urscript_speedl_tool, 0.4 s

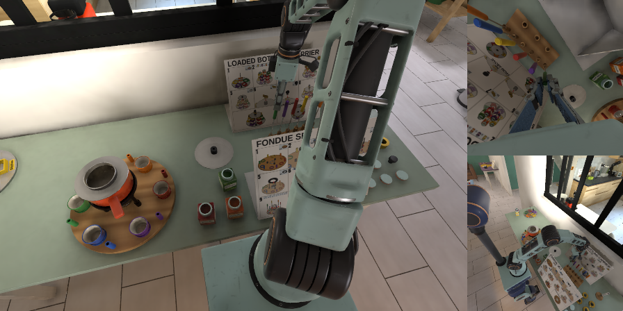R 157 535 591, -1 100 -4, -18 -4 -98, 12. Base. Camera 751, 0 83 56, 100 0 0

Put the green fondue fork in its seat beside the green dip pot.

speedl(in_tool([-0.011, 0.013, -0.120, 0.00, 0.00, 0.00]), a=5)
rq_move(255)
set_base([0.000, 0.000, 0.000])
